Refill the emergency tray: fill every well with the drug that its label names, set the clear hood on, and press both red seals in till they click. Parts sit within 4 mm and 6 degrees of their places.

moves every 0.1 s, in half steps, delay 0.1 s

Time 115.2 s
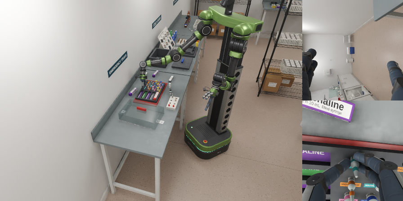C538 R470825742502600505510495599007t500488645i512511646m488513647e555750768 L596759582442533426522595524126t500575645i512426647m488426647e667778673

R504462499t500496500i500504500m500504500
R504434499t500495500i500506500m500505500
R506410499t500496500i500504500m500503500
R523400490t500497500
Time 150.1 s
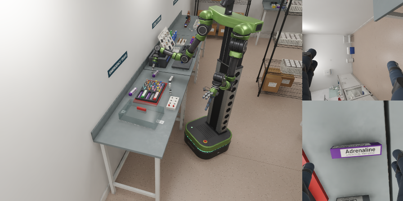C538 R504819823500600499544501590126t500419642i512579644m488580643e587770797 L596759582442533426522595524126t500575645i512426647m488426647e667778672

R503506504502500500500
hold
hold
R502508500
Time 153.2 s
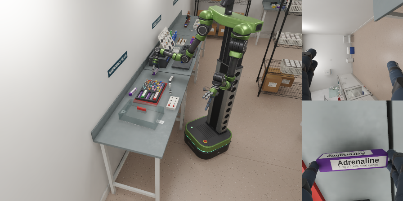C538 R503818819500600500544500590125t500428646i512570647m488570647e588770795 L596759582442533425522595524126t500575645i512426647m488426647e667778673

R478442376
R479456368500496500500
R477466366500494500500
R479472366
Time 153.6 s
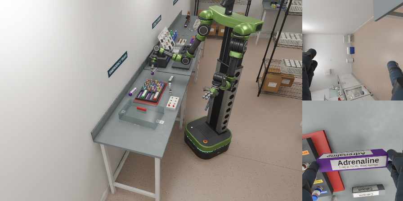C538 R499809798500600501542499591125t500428646i512570647m488570647e587771788 L596759582442533425522594524126t500575645i512426647m488426647e667778673

R476478364498494500500
R478484364
R476488362498496500500
R476492362498496500500
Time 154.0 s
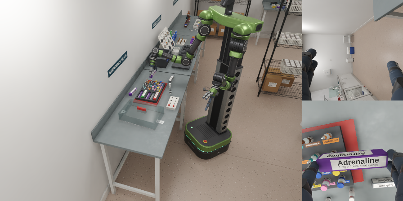C538 R495806775500600501539499592125t500428646i512570647m488570647e584771781 L596759582442533425522595524126t500575645i512426647m488426647e667778673

R476496362498494500500
R478500364
R478502362500494500500
R478508364
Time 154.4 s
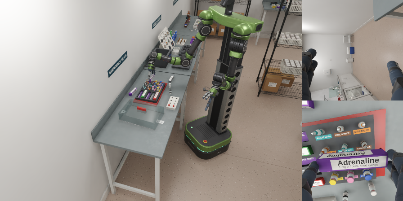C538 R490805751501600500537499593125t500428646i512570647m488570647e580768773 L596759582442533426522594524126t500575645i512426647m488426647e667778673

R476512364498494502500
R477520366
R477526366498496502500
R480538376498496500500
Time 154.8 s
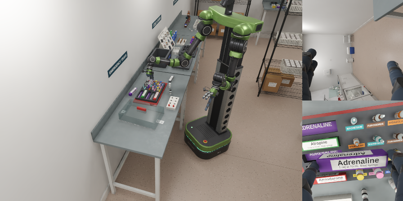C538 R486808728500600500534499594125t500428646i512570647m488570647e574764764 L596760582442533426522594524126t500575645i512426647m488426647e667778673

R483552389500496500500
R488558421
R494556454
R499542482498498502500
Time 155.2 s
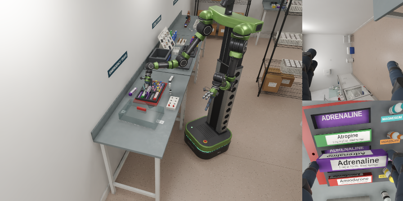C538 R483817710501600501532499595125t500428646i512570647m488570647e569759757 L596760582442533426522594524126t500575645i512426647m488426647e667778673

R501524496
hold
hold
hold
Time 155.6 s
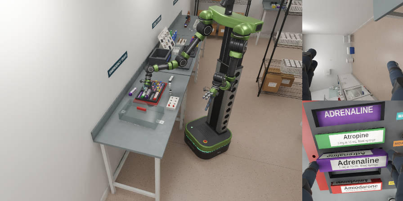C538 R483821708500600500531500595125t500428646i512570647m488570647e569759757 L596759582442533426522595524126t500575645i512426647m488426647e667778673

hold
R502500502
R503502504498500498500
R503504504
R503508504
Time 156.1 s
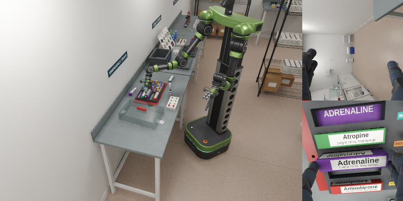C538 R483822709501600499531500595125t500428646i512570647m488570647e568759757 L596760582442533426522594524126t500575645i512426647m488426647e667778673

R502508502
R502510502
R502510502
R502510502t500508503m500491503
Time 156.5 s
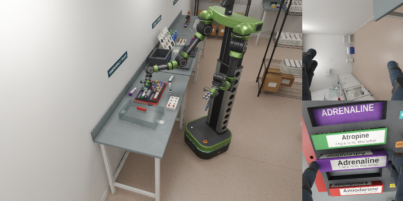C538 R483824709501600499531500595125t500428646i512570647m488570647e568759757 L596760582442533426522594524126t500575645i512426647m488426647e667778673

R502510502
R500510502
hold
R502504502
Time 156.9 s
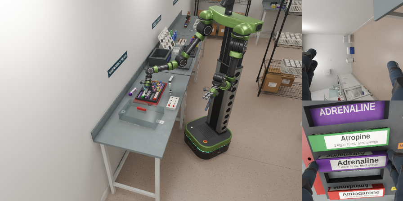C538 R483826709501600499531500595125t500427646i512569647m488569647e568759757 L596760582442533426522594524126t500575645i512426647m488426647e667778673

hold
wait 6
Rt500504501i500497501m500496501
R502498502t500501500i500500501m500500501
R500496502t500498500i500502500m500502500
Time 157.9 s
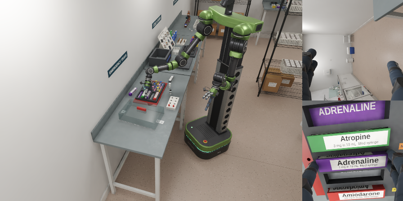C538 R483826709501600499531501595126t500427645i512570647m488569647e568759757 L596760582442533426522594524126t500575645i512426647m488426647e667778673

R500492502t500497500i500503500m500503500
R500480502t500496499i500503499m500503499
R503464504t500495497i500507497m500506497
R510438510m500506497
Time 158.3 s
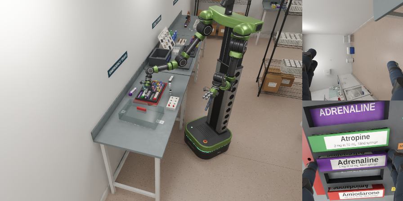C538 R483824709501600499531501595126t500423645i512573647m488573647e568759757 L596760582442533426522594524126t500575645i512426647m488426647e667778673

R520416523
R541414550500502500500m500503498
R562428578i500502499m500502499
R578448600500502500500
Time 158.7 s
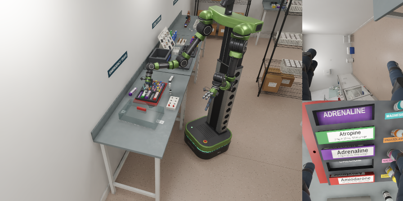C538 R486812714500600499532501595126t500420642i512578644m488578644e575764762 L596760582442533426522594524126t500575645i512426647m488426647e667778673

R586462609500502500500
R588472611502504500500
R589480613
R589488613502504498500
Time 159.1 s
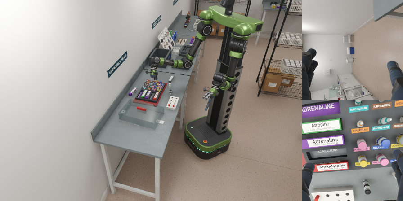C538 R500805732499600499533501594126t500420642i512579644m488580643e590772770 L596759582442533426522595524126t500575645i512426647m488426647e667778673

R589494613
R589498613
R589500614502502500500
R589504614502504500500
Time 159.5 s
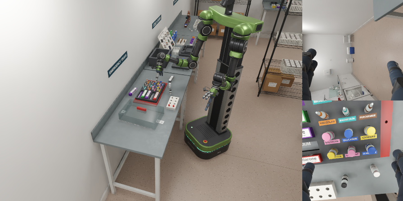C538 R515804751500600499535501594126t500420642i512579644m488580643e605777777 L596759582442533426522595524126t500575645i512426647m488426647e667778673

R591510612
R591516612502504498500
R588520611
R586526609502504500500
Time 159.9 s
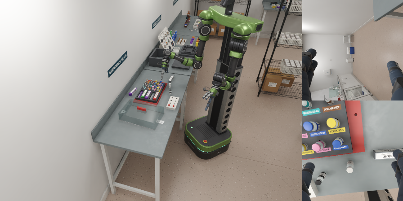C538 R530806770500600500537501593126t500420642i512579644m488580643e619778778 L596759582442533426522595524126t500575645i512426647m488426647e667778672

R584534607
R578548598
R568556586
R549560560502502498500
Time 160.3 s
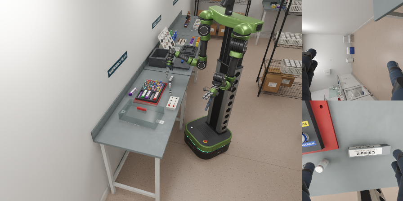C538 R544812787499600500538501592126t500420642i512579644m488580643e630778775 L596759582442533426522595524126t500575645i512426647m488426647e667778672

R531554537
R515536518
hold
R503504504500500500500
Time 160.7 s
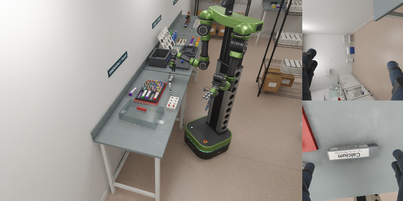C538 R549820794500600500539500592126t500420642i512579644m488580643e632778773 L596760582442533426522594524126t500575645i512426647m488426647e667778672

R502500502
hold
hold
R502510500
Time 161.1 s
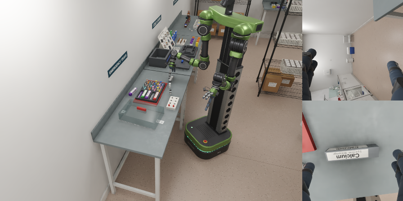C538 R549820794500600500539500592126t500420642i512579644m488580643e632778773 L596759582442533426522595524126t500575645i512426647m488426647e667778672

R502522498
R502538498
R500546500
R502546502
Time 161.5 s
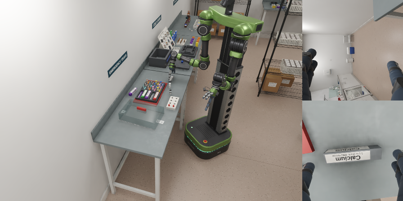C538 R549826793501600500539500592126t500420642i512579644m488580643e633778773 L596760582442533426522594524126t500575645i512426647m488426647e667778672

R500538502500498502500
R502524502
hold
hold
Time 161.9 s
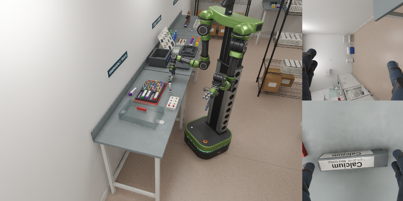C538 R549831794500600500538500592126t500420642i512579644m488580643e633778772 L596759582442533426522594524126t500575645i512426647m488426647e667778672

hold
Rt500502502i500495503m500496503
R500498500t500503502m500495503
Rt500504503i500494503m500494503
Rt500507502i500494501m500492501
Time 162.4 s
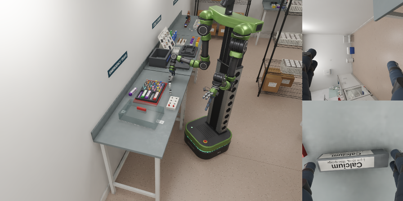C538 R549831793500600500538500592126t500422644i512575646m488576646e633778772 L596759582442533426522595524126t500575645i512426647m488426647e667778672

Rt500506501i500494500
Rt500506500i500495500m500495500
Rt500502501i500500501m500499501
Rt500505503i500497502m500496502
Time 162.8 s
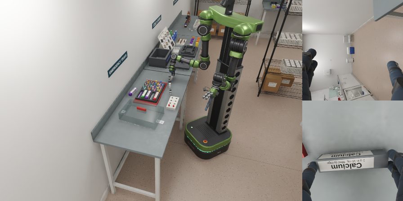C538 R548831793500600500538500592126t500426645i512571646m488571646e633778772 L596759582442533426522594524126t500575645i512426647m488426647e667778672

Rt500509504i500493503m500493503
Rt500510504i500492503m500491503
R502496502t500509503
R502482502i500493502
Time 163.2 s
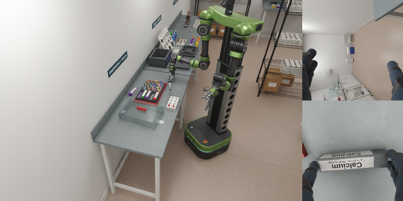C538 R549831793500600500538500592125t500428646i512570648m488570647e633778772 L596759582442533426522595524126t500575645i512426647m488426647e667778672

R500464500
R494434491
R486410478
R471400452
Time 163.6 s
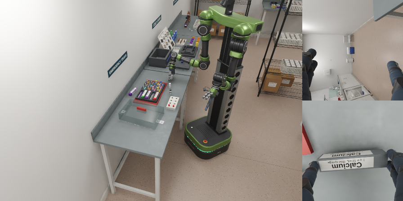C538 R547822792500600500538500592125t500428646i512570647m488570647e632778773 L596759582442533426522595524126t500575645i512426647m488426647e667778672

R457406428
R443422406500498500500
R435436394498496500500
R430452388498496500500
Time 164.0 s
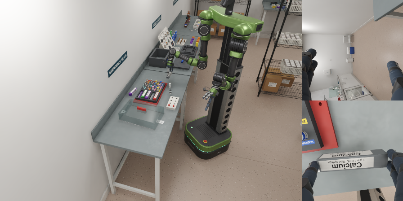C538 R539807778500600501537499593125t500428646i512570647m488570647e626778777 L596760582442533426522595524126t500575645i512426647m488426647e667778672

R429462384
R429472382498498500500
R427480381498496500500
R426488379
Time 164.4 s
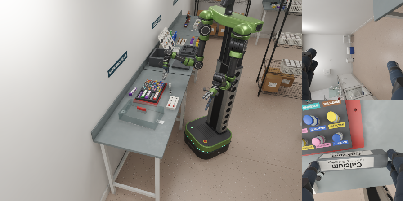C538 R526802758500600501536499593125t500428646i512570647m488570647e613778778 L596759582442533426522594524126t500575645i512426647m488426647e667778672

R424494379
R426500379498498500500
R427506381498496502500
R427514381
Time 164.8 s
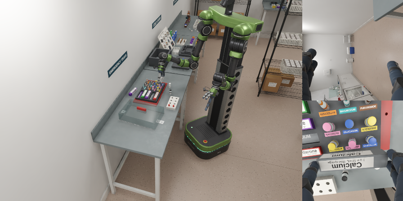C538 R513802737501600501534499594125t500428646i512570647m488570647e598775772 L596760582442533426522594524126t500575645i512426647m488426647e667778673

R427522383498496502500
R427534385
R430546390
R437560403498498500500
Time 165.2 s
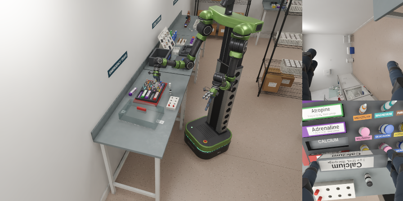C538 R501807717501600500532499595125t500428646i512570647m488570647e585770764 L596760582442533426522594524126t500575645i512426647m488426647e667778673

R447570420
R464570447500498502500
R481562471
R492540491
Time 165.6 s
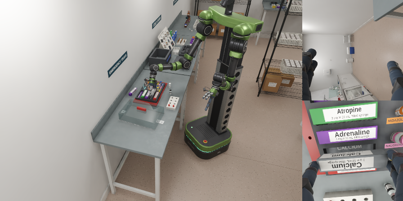C538 R493818706501600501531499595125t500428646i512570647m488570647e577765758 L596760582442533426522594524126t500575645i512426647m488426647e667778673

hold
R500506502
hold
hold
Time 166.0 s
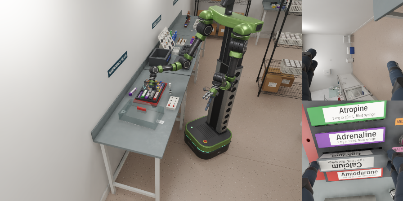C538 R493821705500600501531499595125t500428646i512570647m488570647e577765758 L596759582442533426522595524126t500575645i512426647m488426647e667778673

hold
R502500502498500500500
R503502504498500502500
R501504504498498502500
R500508502
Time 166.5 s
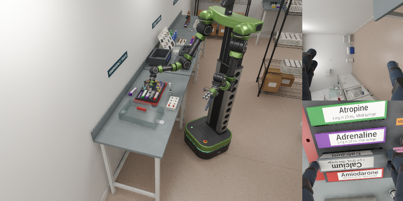C538 R493822705499600500531500595125t500428646i512570647m488570647e578765758 L596760582442533426522594524126t500575645i512426647m488426647e667778673

R500510502
R502510502
R502510502
R502510502
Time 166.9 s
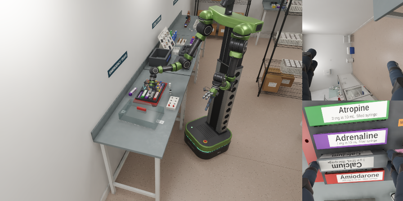C538 R493823705499600500530501595125t500428646i512570647m488570647e578765758 L596760582442533426522594524126t500575645i512426647m488426647e667778673

R502510502
R502510502
R502508502
hold
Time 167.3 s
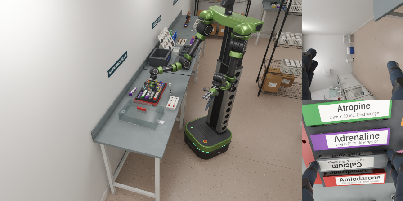C538 R493826705499600500530501595125t500428646i512570647m488570647e578765758 L596760582442533426522594524126t500575645i512426647m488426647e667778673

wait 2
Rt500506502i500495502m500494502
R500496500t500502501i500498501m500498501
Rt500499500i500501500m500501500
R502492502t500498499i500502499m500502500
